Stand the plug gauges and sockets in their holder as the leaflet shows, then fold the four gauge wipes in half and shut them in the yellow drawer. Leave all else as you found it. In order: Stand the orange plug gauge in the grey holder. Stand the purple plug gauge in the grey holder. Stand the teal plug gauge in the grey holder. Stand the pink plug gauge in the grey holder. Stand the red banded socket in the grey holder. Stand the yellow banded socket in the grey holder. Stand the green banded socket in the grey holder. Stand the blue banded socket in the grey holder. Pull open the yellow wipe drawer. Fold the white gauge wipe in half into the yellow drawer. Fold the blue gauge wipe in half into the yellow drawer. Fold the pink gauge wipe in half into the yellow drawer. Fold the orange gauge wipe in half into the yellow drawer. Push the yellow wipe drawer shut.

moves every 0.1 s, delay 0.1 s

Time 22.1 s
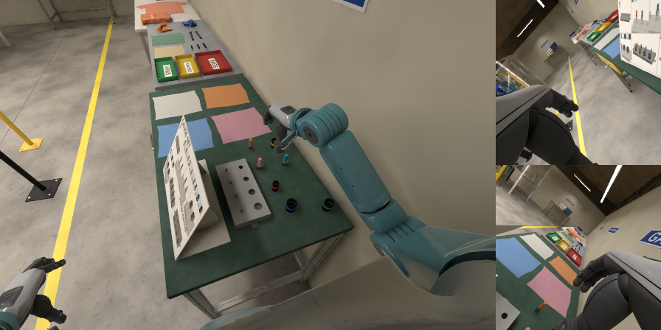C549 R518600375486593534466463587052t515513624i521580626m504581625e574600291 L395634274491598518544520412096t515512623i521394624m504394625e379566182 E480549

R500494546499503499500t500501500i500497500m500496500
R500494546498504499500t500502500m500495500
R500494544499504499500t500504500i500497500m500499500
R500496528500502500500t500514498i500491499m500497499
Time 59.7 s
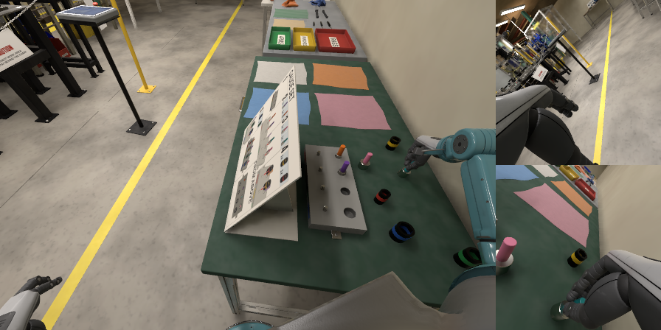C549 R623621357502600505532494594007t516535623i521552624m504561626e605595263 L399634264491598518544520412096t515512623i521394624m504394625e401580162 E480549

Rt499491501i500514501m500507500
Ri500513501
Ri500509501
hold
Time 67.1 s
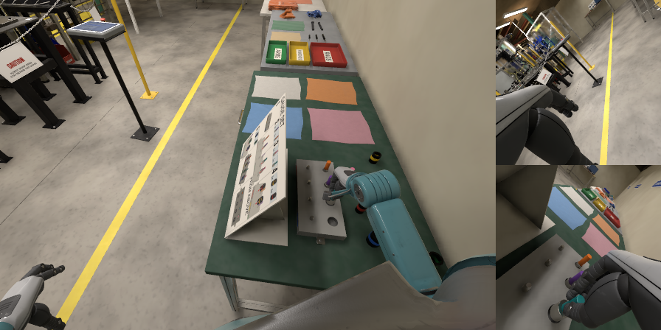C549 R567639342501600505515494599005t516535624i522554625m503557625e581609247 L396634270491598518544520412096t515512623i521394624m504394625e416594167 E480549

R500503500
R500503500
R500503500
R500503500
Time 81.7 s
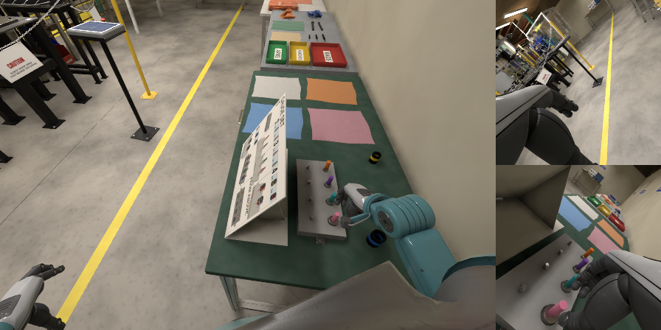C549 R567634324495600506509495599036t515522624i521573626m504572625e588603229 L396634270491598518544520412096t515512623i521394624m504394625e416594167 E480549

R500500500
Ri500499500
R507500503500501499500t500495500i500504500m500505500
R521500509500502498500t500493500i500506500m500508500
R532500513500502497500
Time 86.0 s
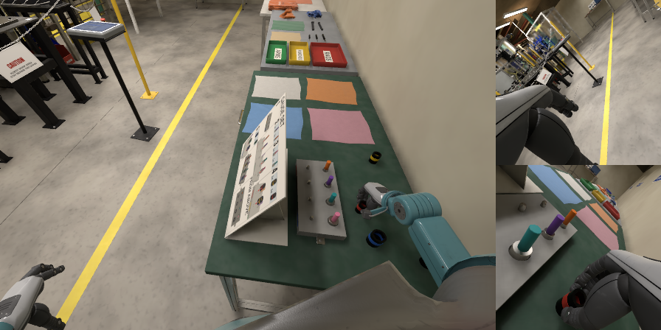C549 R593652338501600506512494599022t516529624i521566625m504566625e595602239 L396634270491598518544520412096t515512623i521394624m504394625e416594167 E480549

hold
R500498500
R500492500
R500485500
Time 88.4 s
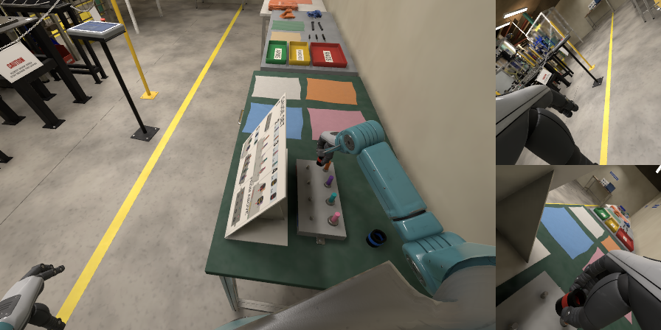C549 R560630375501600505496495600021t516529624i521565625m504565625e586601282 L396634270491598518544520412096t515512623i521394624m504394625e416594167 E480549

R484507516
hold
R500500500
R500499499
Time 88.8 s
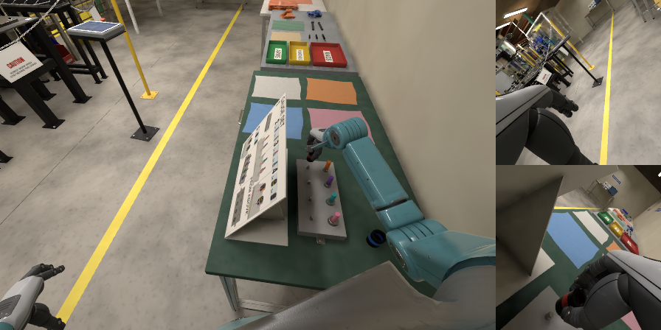C549 R556632379500600506494494600021t516529624i521565625m504565625e582600285 L396634270491598518544520412096t515512623i521394624m504394625e416594167 E480549

hold
R500503500
R501509500
R501514500
R501515500
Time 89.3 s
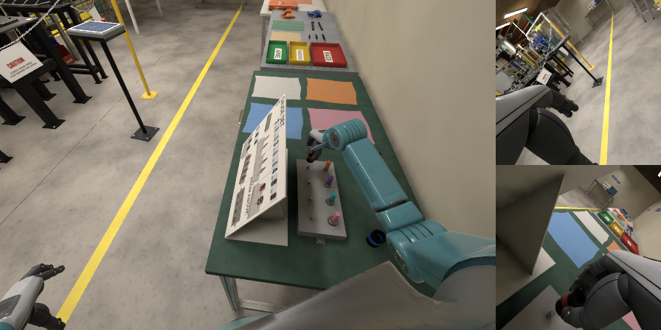C549 R556634379500600506494494600021t516529624i521565625m504565625e582601284 L396634270491598518544520412096t515512623i521394624m504394625e416594167 E480549

R500514500
R500511500
R500508500
R500505500
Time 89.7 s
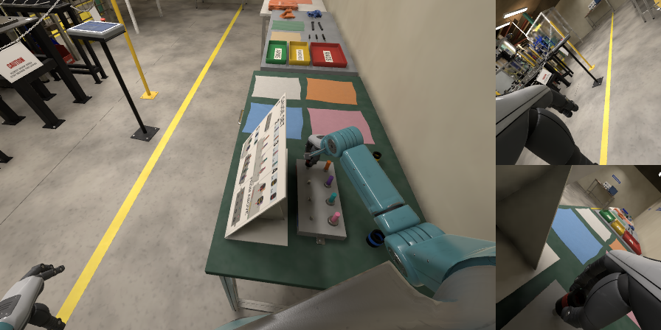C549 R556640379500600506494494600021t516529624i521565625m504565625e581602283 L396634270491598518544520412096t515512623i521394624m504394625e416594167 E480549

R500504500
R500503500
R500503499
R500503500
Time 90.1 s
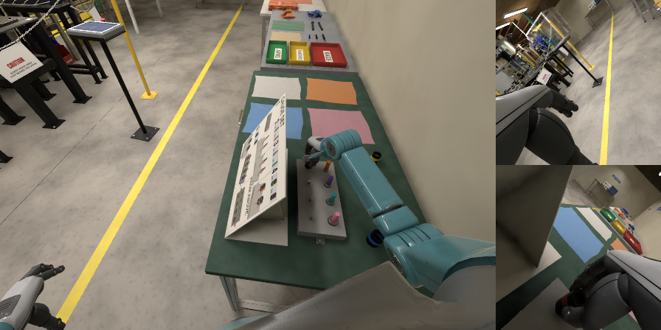C549 R556642379500600506494494600021t516529624i521565625m504565625e581602283 L396634270491598518544520412096t515512623i521394624m504394625e416594167 E480549

R500503500
R500503500
hold
Rt502512497
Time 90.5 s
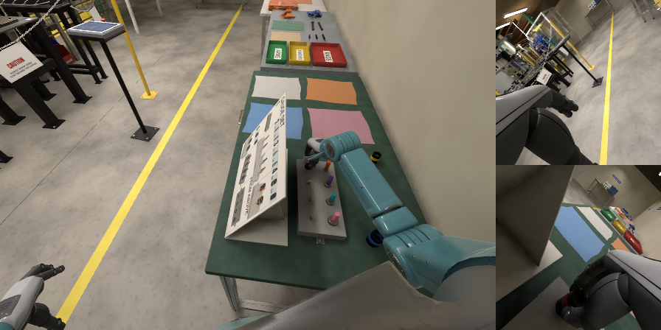C549 R556643379500600506494494600021t516529624i521565625m504565625e581602283 L396634270491598518544520412096t515512623i521394624m504394625e416594167 E480549

hold
hold
R500501500
R500502500
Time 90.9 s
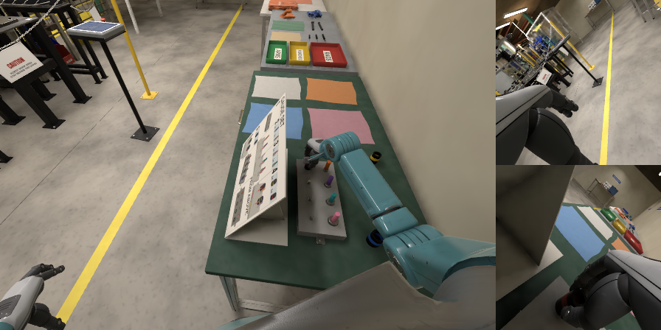C549 R556643379500600506494494600021t517529624i521565625m504565625e581602283 L396634270491598518544520412096t515512623i521394624m504394625e416594167 E480549

R500503500
R500503500
R500503500
R500503500
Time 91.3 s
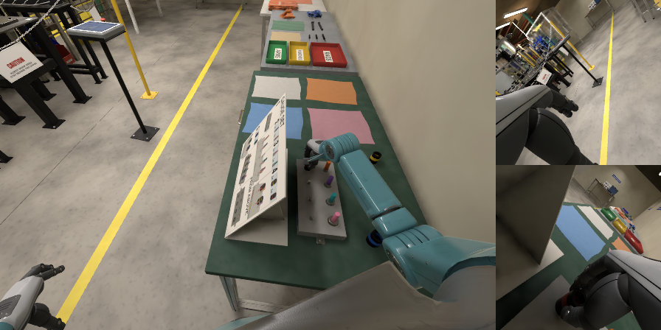C549 R556645379500600506494494600021t517529624i521565625m504565625e580602283 L396634270491598518544520412096t515512623i521394624m504394625e416594167 E480549

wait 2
Rt500509497i499494498m500497499
R500500500t500503500i500498500m500499500
Rt500499500i500501500m500501500
Rt500499500i500501500m500501500
Rt500498500i500502500m500502500
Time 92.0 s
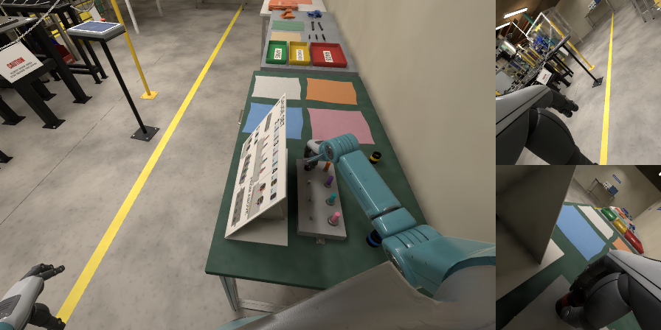C549 R556645379500600506494494600024t517528624i521567625m504566625e580602283 L396634270491598518544520412096t515512623i521394624m504394625e416594167 E480549

R500499500t500498500i500502500m500503500
R500495500t500494500i500506500m500506500
R500490500t499489500i500510500m500510500
R500486500i500508500
R500483500
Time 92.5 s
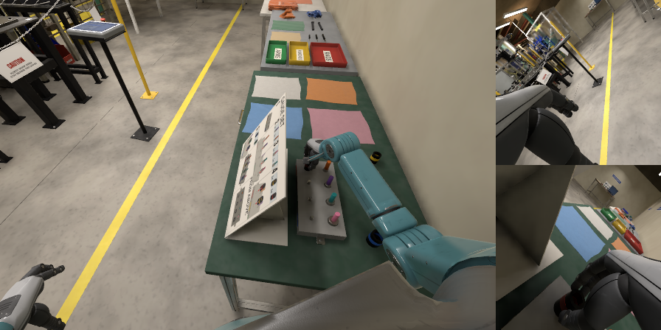C549 R556642379500600506494494600040t516520624i521575626m504574625e581602283 L396634270491598518544520412096t515512623i521394624m504394625e416594167 E480549

R500481500m500502500
R500482500
R500489500
hold
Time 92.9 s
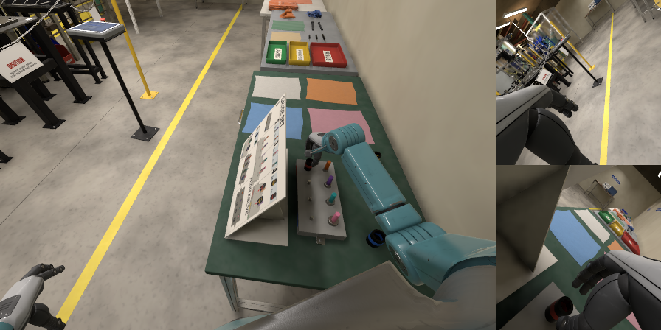C549 R556635379500600506494494600047t515516624i521578626m504578625e582601284 L396634270491598518544520412096t515512623i521394624m504394625e416594167 E480549

hold
hold
R511493503500502499500t500497500i500503500m500503500
R523487505500504499500
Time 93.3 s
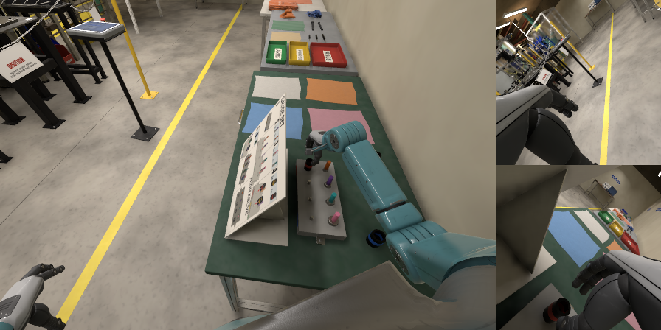C549 R558634379500600506495494600048t515516624i521578626m504578625e583600285 L396634270491598518544520412096t515512623i521394624m504394625e416594167 E480549

R529484506500505500500i500502500m500502500
R529485506500505500500
R533487508500506500500
R537490509499507500500
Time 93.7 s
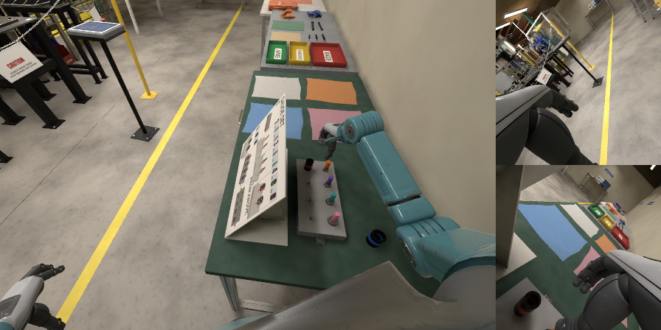C549 R570627382501600506503494600052t515513624i521580626m504580625e587597286 L396634270491598518544520412096t515512623i521394624m504394625e416594167 E480549

R539492509500508500500
R540492509500508500500
R540492509500507500500
R540492509500507500500
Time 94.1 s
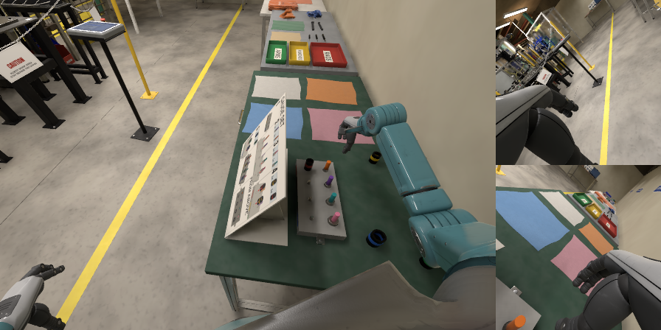C549 R587624386501600505514494599052t515513624i521580625m504580625e592593289 L396634270491598518544520412096t515512623i521394624m504394625e416594167 E480549

R540493508500508500500
R539492508500508499500
R540491509501508499500
R540492509500507499500
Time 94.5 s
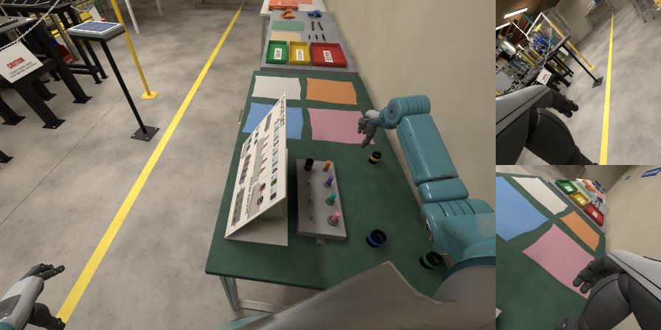C549 R603621389502600505525494597052t515513624i521580626m504580625e596588292 L396634270491598518544520412096t515512623i521394624m504394625e416594167 E480549

R540492509500507500500
R539492509500508500500
R539493509500508500500
R537493508501507499500
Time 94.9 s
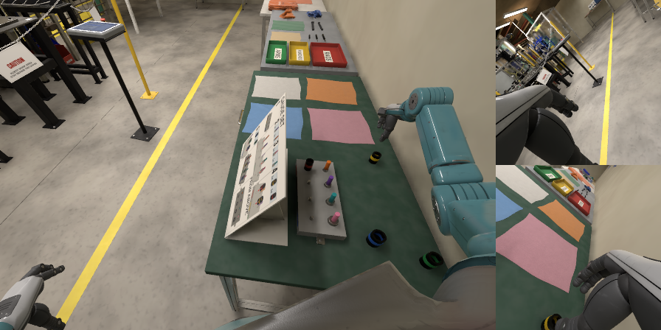C549 R620618393502600505535495594052t515513624i521580625m504580625e598581298 L396634270491598518544520412096t515512623i521394624m504394625e416594167 E480549

R523495505501504499500
R509498502
hold
hold
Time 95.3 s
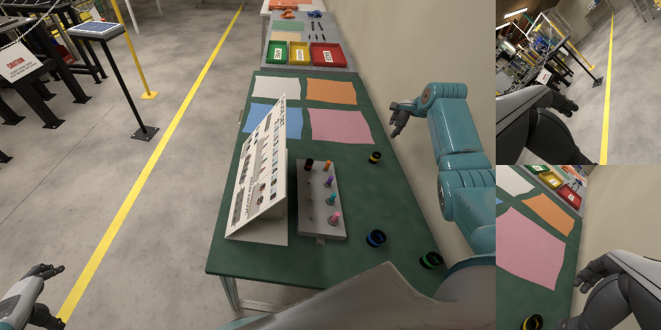C549 R626616395503600505538494592052t515513624i521580625m504580625e599578300 L396634270491598518544520412096t515512623i521394624m504394625e416594167 E480549

L500501500
R500505500e500505501 L500505500e504507501
R499512500e500513501 L500512500e508516501
R499521500e500520501 L500519500e509523502
R500526501e499524501 L500525500e510525502
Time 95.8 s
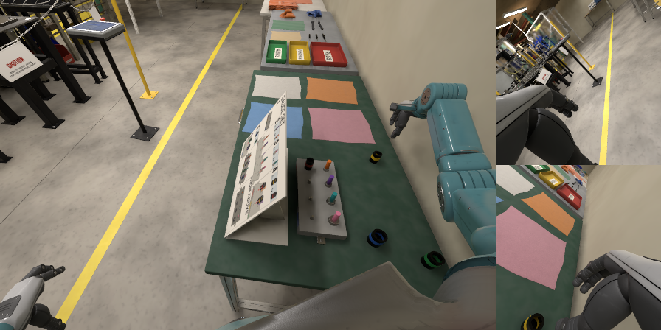C549 R626617394503600505538494592052t515513624i521580626m504580625e599579299 L396634270491598518544520412096t515512623i521394624m504394625e419596167 E480549

R500527501e499524501 L500527500e509525502
R500524500499501500500e500523501 L500524500e506523502
R500522500e501523500 L500522500e504522501
R500521500500500500500e501525500 L500521500e504522501
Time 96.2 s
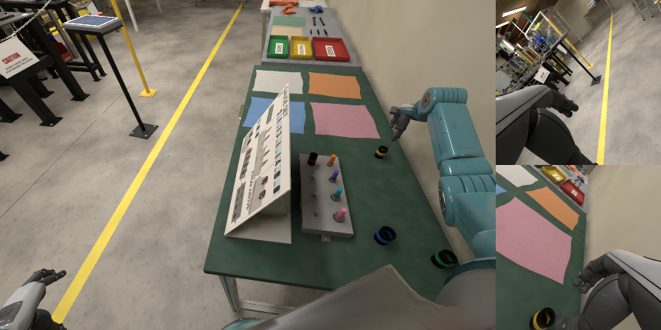C549 R627618392503600505539495592052t515513624i521580626m504580625e599580298 L397636268491598518544520412096t515512623i521394624m504394625e422597166 E480549

R500521500e501525499 L501521500e505523502
R500522500e501525500 L501522500e506523502
R500518500e502524500 L500519500e505522501
R500511500e502519500 L499512500e503518501
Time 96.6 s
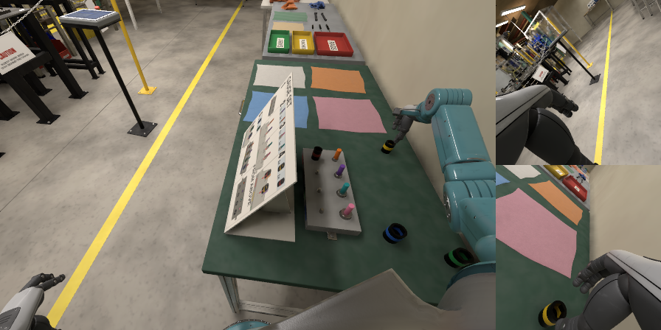C549 R628618390503600505539495592052t515513624i521580626m504580625e601581295 L398635265491598518544520412096t515512623i521394624m504394625e425597163 E480549

Re501509500 Le503509501
R501499499 L500500499
hold
L500501500
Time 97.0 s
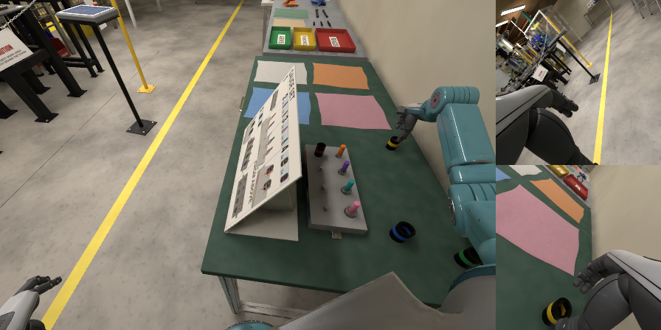C549 R629616389503600505539494592052t515513624i521580626m504580625e602580294 L399633264491598518544521412096t515512623i521394624m504394625e426596162 E480549

hold
hold
R500505500
R500509500
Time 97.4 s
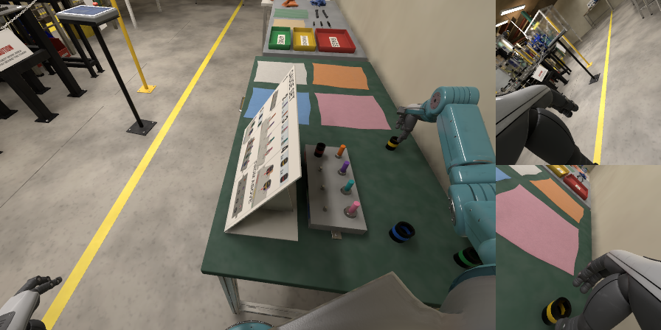C549 R629616388503600505539494592052t515513624i521580626m504580625e602580294 L399634264491598518544520412096t515512623i521394624m504394625e426596163 E480549

R500513500501500500500
R500513500t500502500i500498500m500498500
R500513500t500504500m500499500
R499512501t500502500i500499500m500499500
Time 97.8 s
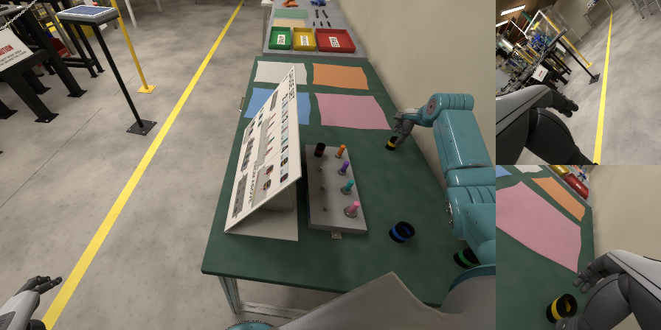C549 R629621389503600506539494592050t515514624i521579626m504579625e601582293 L399634264491598518544520412096t515512623i521394624m504394625e426596163 E480549

R499513500t500503500i500498500m500499500
R500513500t499500500i500499500
R501509500m500499500
Rt500499500
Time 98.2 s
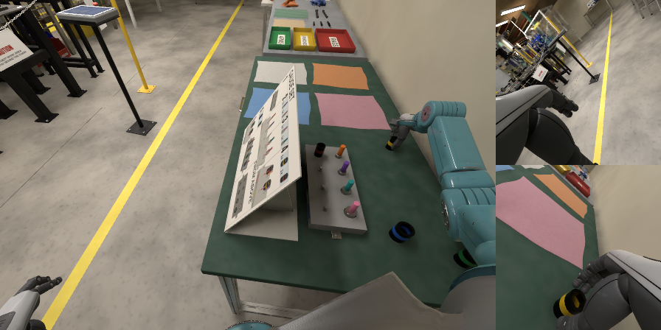C549 R628626388503600506539494592047t515517624i521578626m504578625e600583294 L399634264491598518544520412096t515512623i521394624m504394625e426596163 E480549

hold
hold
Rt500504500i500495500m500495500
Rt500505500
Rt500505500i500494500m500495500
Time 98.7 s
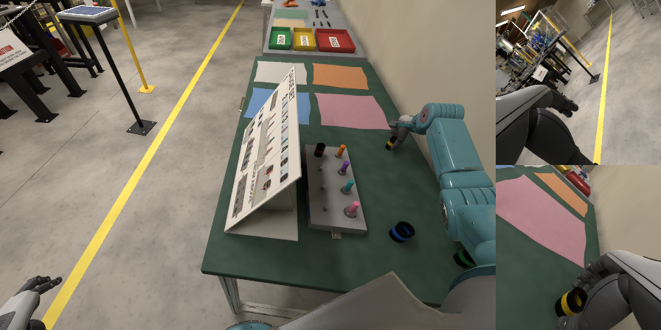C549 R628626389503600506539494592041t515519624i521574626m504574625e600583294 L399634264491598518544520412096t515512623i521394624m504394625e426596163 E480549

Rt500504500i500494500m500495500
Rt500504500i500494500m500495500
Rt500504500i500494500m500495500
Rt500505500i500494500m500495500
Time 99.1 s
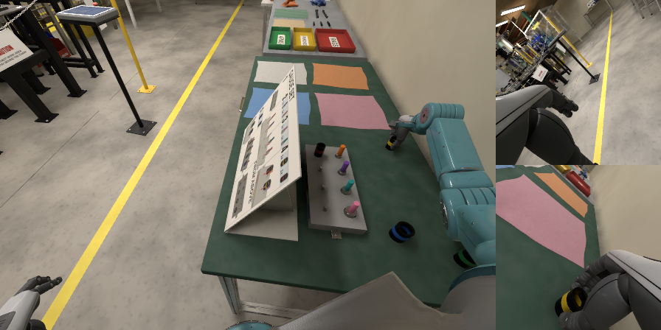C549 R628626389503600506539493592030t515523625i521568626m504569626e600583294 L399634264491598518544520412096t515512623i521394624m504394625e426596163 E480549

Rt500505500i500500499m500495500
Rt500501500i500498500m500499500
Rt500506499i499494499m500498499
Rt500510497i499490498m500497498
Rt501511497m500496498
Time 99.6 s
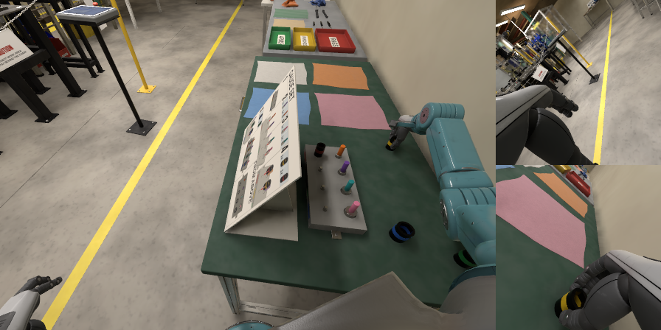C549 R628626389503600506539493592026t515525625i521566626m504567626e600582294 L399634264491598518544520412096t515512623i521394624m504394625e426596163 E480549

Rt501513497i500490497m500495498
hold
Rm500495499
Rt501513497
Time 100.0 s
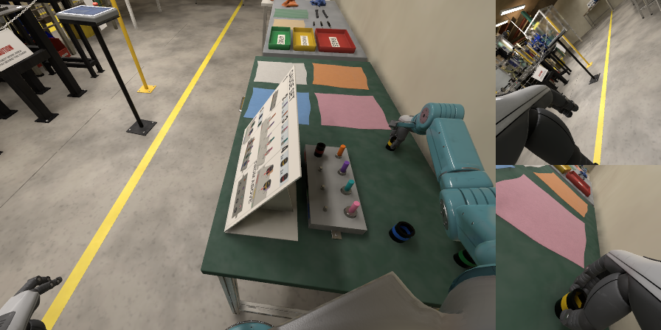C549 R628627389503600506539494592025t515526624i522565626m504566625e600583294 L399634264491598518544520412096t515512623i521394624m504394625e426596163 E480549

hold
Rt501514496i499490497
R500497500e500496500 L500496500e502498500
R500490500e499489500 L500489500e503493501
R500480500e499480500 L500481500e503486501
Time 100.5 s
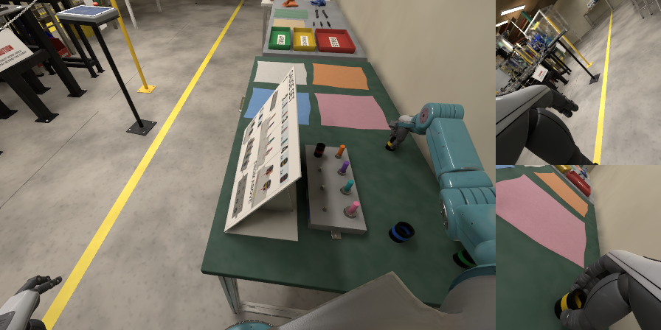C549 R628627389503600506539494592025t515526624i521565626m504566626e599582294 L398633265491598518544520412096t515512623i521394624m504394625e427596163 E480549

R500473500e500475500 L500476499e503482501
R500471500e500474500 L500473499e502481501
R500473500e500475500 L500474500e501482501
R499477500e499477500 L500478501e501482501
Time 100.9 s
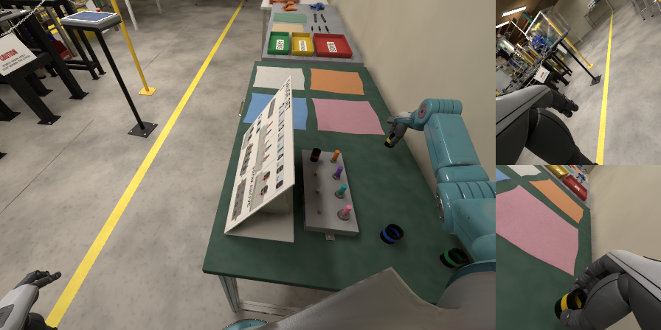C549 R627625392503600506539494592025t515526624i521565626m504566626e598581297 L397632267491598518544521412096t515512623i521394624m504394625e426598166 E480549

R500479500e499477500 L500480500e501482501
R500480500e499477500 L500480500e502482500
R500479500e499477500 L500480500e502482501
R500481500e498477501 L500482500e502482501
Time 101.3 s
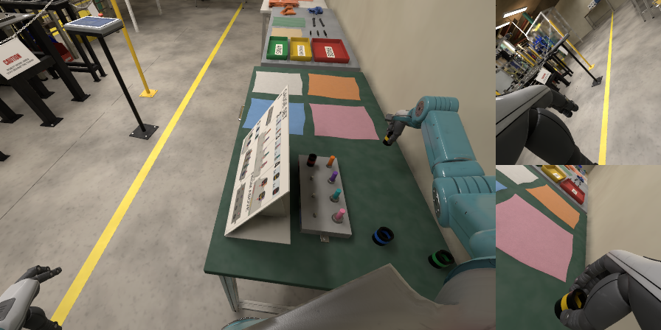C549 R627625394503600506539493592025t515526624i521565626m504566626e597580299 L397632269491598518544520412096t515512623i521394624m504394625e426599169 E480549

R500487500e497478501 L500486500e504482500
R499494500e497487501 Le503489500
hold
hold
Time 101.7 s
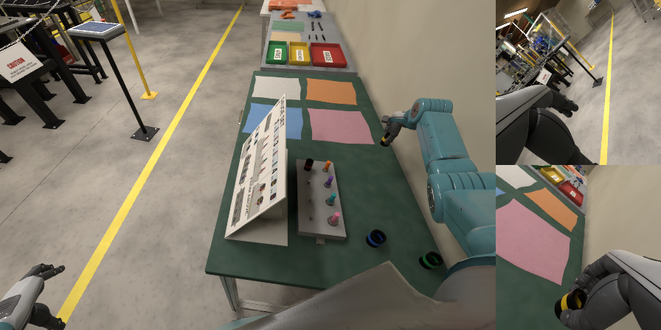C549 R626627395503600506539494592025t515526624i521565626m504566626e595580300 L396634270491598518544520412096t515512623i521394624m504394625e427600170 E480549

hold
hold
hold
R486499493500497500500
R472500487500494500500
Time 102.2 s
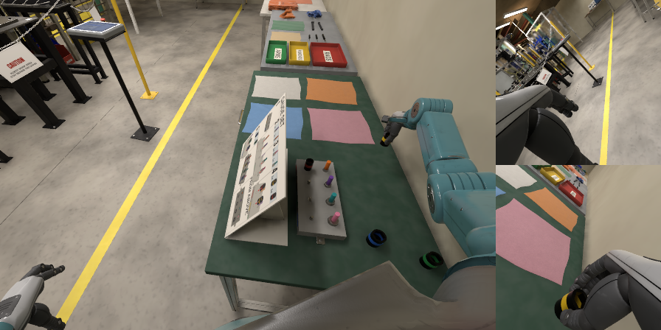C549 R626627395503600506538494592025t515526624i521565626m504566626e596582299 L396634270491598518544520412096t515512623i521394624m504394625e427600170 E480549

R465501483500493500500
R466500484500493501500
R466501484499493501500
R465501484499493501500 L500500500
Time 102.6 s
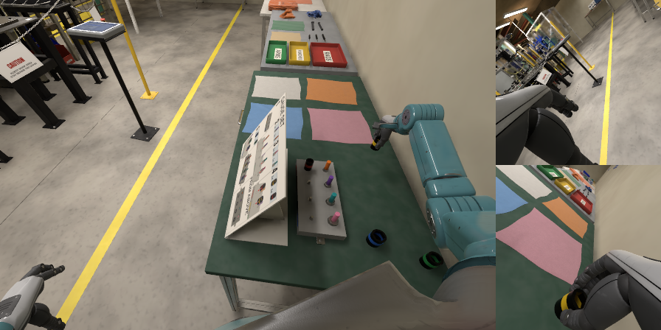C549 R612627388502600506529493595025t515526624i521565625m504566626e596590289 L396634270491598518544520412096t515512623i521394624m504394625e427600170 E480549

R465500484500493500500
R466500484500493500500
R466500484500493500500t501514497m501494498
R466501484500493501500
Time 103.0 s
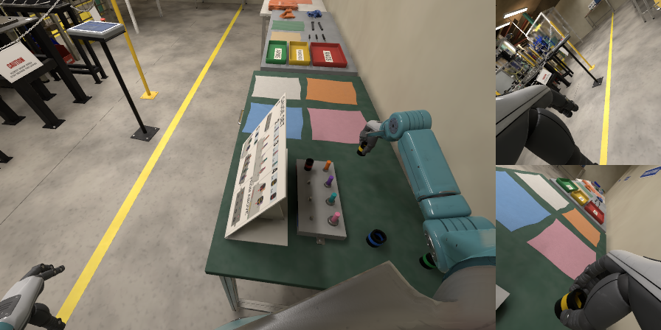C549 R597628381502600506519493598025t515526624i521565625m504566626e594595282 L396634270491598518544520412096t515512623i521394624m504394625e427600170 E480549

R466501484500493501500
R465501484499493500500
R465500484499493500500
R466500484500493501500
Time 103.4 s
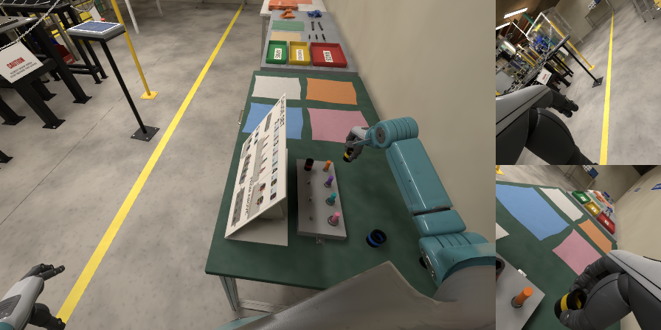C549 R583628374501600506510494599025t515525624i521564625m504566625e592599277 L396634270491598518544520412096t515512623i521394624m504394625e427600170 E480549

R466501484500493501500
R466501484499493500500
R466500484499493500500
R467500485500493500500
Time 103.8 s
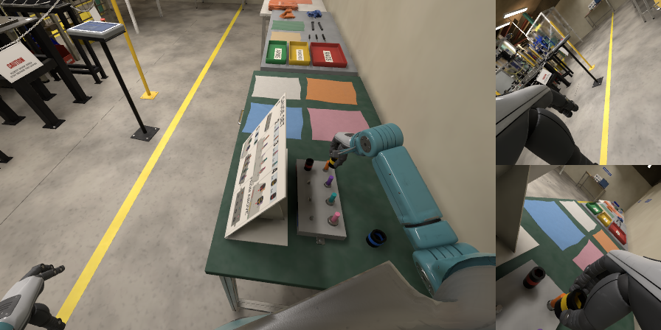C549 R569628368500600506499494600025t515525624i521564625m504566625e589602274 L396634270491598518544520412096t515512623i521394624m504394625e427600170 E480549

R472503488500494500500
R478506491500496500500
R481507493500496501500
R482506494500496501500
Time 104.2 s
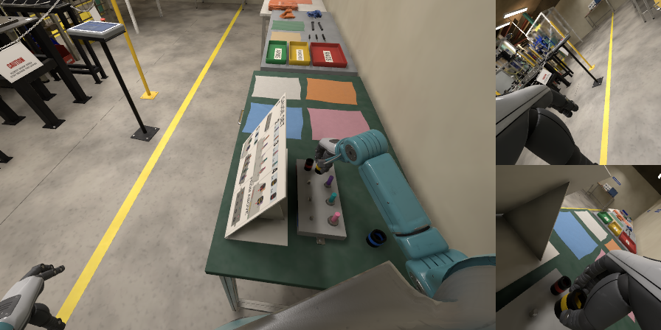C549 R557630363500600506492494599025t515525624i521564625m504566625e587604271 L396634270491598518544520412096t515512623i521394624m504394625e427600170 E480549

R489503496
hold
R500500500
R500500500
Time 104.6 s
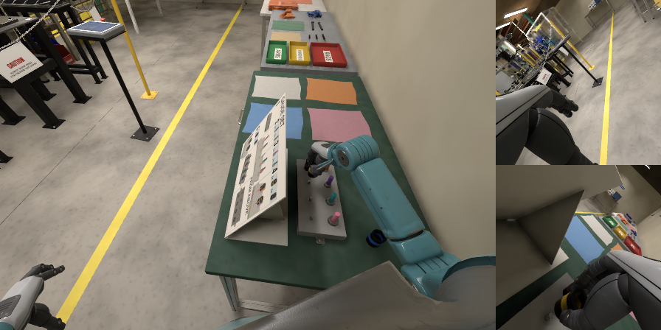C549 R554632361499600506489494599025t515525624i521564625m504566625e586605271 L396634270491598518544520412096t515512623i521394624m504394625e427600170 E480549

hold
R500502500
R500508500501500500500
R500514501502500499500
R500515501503500499500
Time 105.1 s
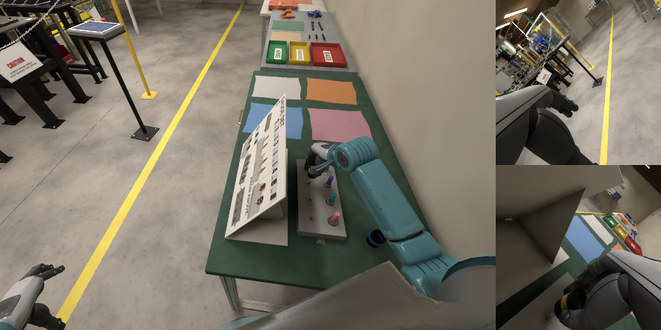C549 R554634361499600507489493599025t515525624i521564625m504566625e585605269 L396634270491598518544520412096t515512623i521394624m504394625e427600170 E480549

R500514500
R499513500
R499510500
R500507500
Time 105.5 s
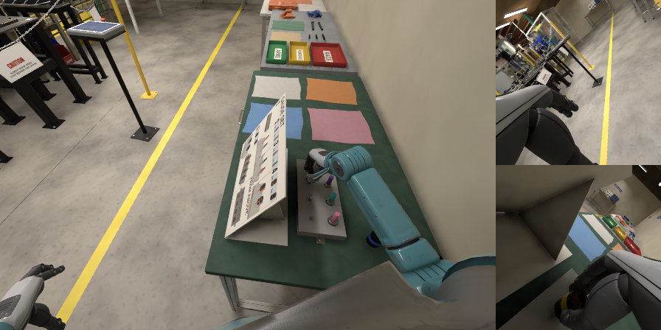C549 R553640362499600509489491599025t515525624i521564625m505566625e584606267 L396634270491598518544520412096t515512623i521394624m504394625e427600170 E480549

R500504500
R500504500
R500504500
R500504500
